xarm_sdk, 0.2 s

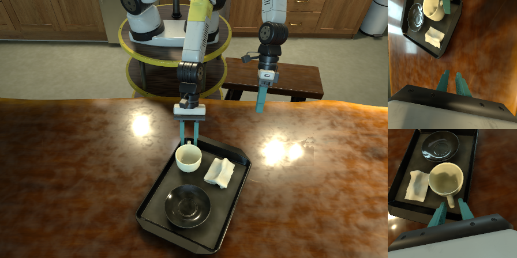R 696 83 48, 46 -1 -89, -2 -100 1, 36. L 607 339 145, 46 -8 -88, -87 16 -47, 21. Camera 1364 93 874, -67 1 -75, -1 100 1
right.set_servo_cartesian([696.2, 82.6, 48.1, 179.6, -27.4, -0.7])
right.set_gripper_position(275)
left.set_servo_cartesian([606.7, 339.2, 144.7, -152.2, -0.1, -100.2])
left.set_gripper_position(159)

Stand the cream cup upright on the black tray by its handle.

right.set_servo_cartesian([680.6, 83.3, 77.6, 179.6, -27.4, -0.7])
left.set_servo_cartesian([606.3, 339.3, 145.0, -152.2, 0.0, -100.2])
